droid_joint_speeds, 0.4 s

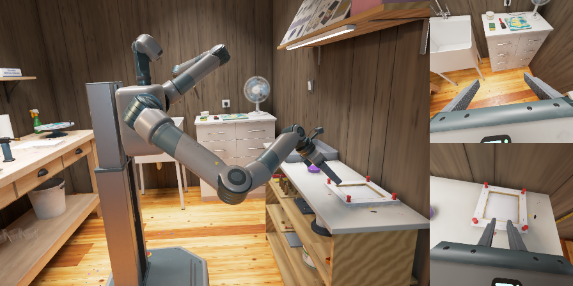R joints 51 33 -44 94 -151 79 41, 810 -275 872, 67 -4 -75, -5 -100 0, 32. L joints 122 8 74 137 -73 -68 102, 229 709 1143, 22 66 -72, 98 -17 14, 128. Torso joints 662. Base. Camera 277 -1233 1303, 6 97 -25, 100 -8 -5

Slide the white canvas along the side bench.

[0.03, -0.05, -0.02, -0.06, -0.02, -0.01, 0.00, 0.75, 0.00, 0.00, 0.00, 0.00, 0.00, 0.00, 0.00, 0.00, 0.000, -0.017, -0.021, 0.001]
